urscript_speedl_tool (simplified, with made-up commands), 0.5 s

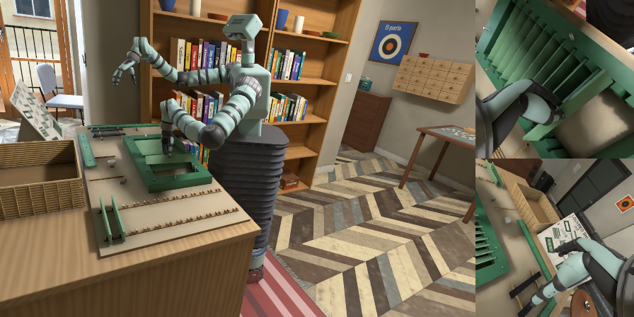R -509 300 1406, 0 100 0, -61 0 -79, 81, tips 13 -10 103, 18 89 104, 3 90 105. L -230 527 1127, 26 77 -59, 48 -63 -61, 1, tips 12 -31 104, 20 -44 105, 5 -46 105. Base. Camera 600, 5 40 91, 99 -13 0

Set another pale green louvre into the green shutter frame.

right: speedl(in_tool([0.000, 0.000, 0.000, 0.00, 0.00, 0.00]), a=5)
right: rq_move(0)
right: set_thumb([0.000, 0.000, 0.000])
right: set_index([0.000, 0.000, 0.000])
right: set_middle([0.000, 0.000, 0.000])
left: speedl(in_tool([0.002, -0.001, 0.013, 0.00, 0.08, 0.01]), a=5)
left: rq_move(255)
left: set_thumb([0.000, 0.000, 0.000])
left: set_index([0.000, 0.000, 0.000])
left: set_middle([0.000, 0.000, 0.000])
set_base([0.000, 0.000, 0.000])
